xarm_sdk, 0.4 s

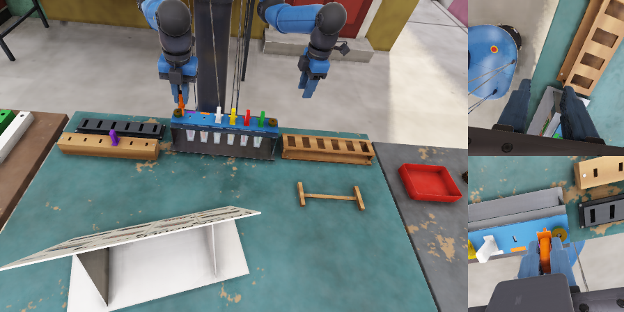R 480 -45 202, 0 -1 -100, -3 -100 1, 15. L 376 340 189, 0 0 -100, 99 16 0, 38. Base. Camera 1072 85 692, -62 5 -78, -3 100 8
right.set_servo_cartesian([480.3, -44.6, 201.7, 179.6, 0.0, -1.8])
right.set_gripper_position(136)
left.set_servo_cartesian([375.8, 340.2, 189.2, -179.9, -0.1, 99.2])
left.set_gripper_position(343)
base.move(0.0, 0.0, 0.0)

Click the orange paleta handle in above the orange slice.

right.set_servo_cartesian([466.4, 16.7, 187.1, 180.1, 0.0, -1.8])
right.set_gripper_position(56)
left.set_servo_cartesian([376.0, 340.3, 189.1, -179.9, -0.1, 99.2])
base.move(0.0, -0.1, 0.0)
